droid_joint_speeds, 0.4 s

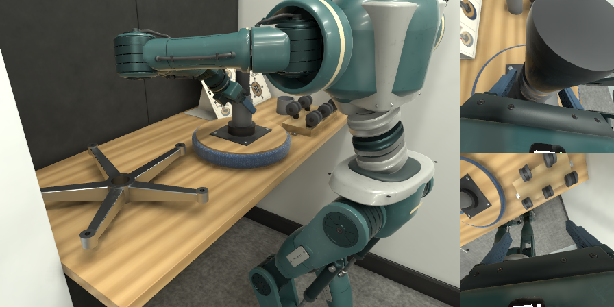R joints -5 119 29 129 -54 88 -132, 296 -284 344, 0 0 -100, 0 -100 0, 110. L joints 85 47 -104 112 -71 36 -42, 402 34 147, -1 -71 -70, -100 2 0, 81. Torso joints 400. Base. Camera -375 756 507, 68 -58 -45, -65 -76 1

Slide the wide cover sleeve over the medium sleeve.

[0.00, 0.00, 0.00, 0.00, 0.00, 0.00, 0.00, 0.00, 0.01, 0.08, 0.04, 0.03, 0.05, 0.06, -0.06, 0.26, 0.000, 0.000, 0.000, 0.000]
